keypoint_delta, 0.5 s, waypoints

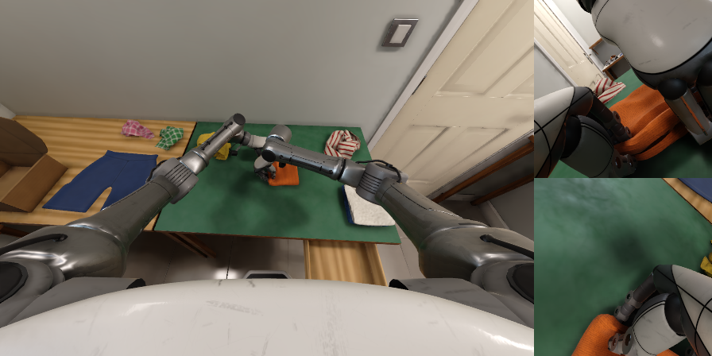R 12 678 455, 34 94 1, -94 34 0, 9, tips 16 36 135, 25 59 137, 7 63 136, -11 65 131. L 14 676 568, 35 94 0, -94 35 0, 6, tips 16 -38 134, 25 -59 136, 6 -62 136, -11 -58 132. Base. Head 0 56. Camera 1497, 0 83 56, 100 0 0

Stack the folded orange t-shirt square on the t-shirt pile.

R495505500510495500528492500t501506499i499493498m500489500r500491500 L495506500523492501510493501t501495500i500506500m500509500r500507500 B500500500
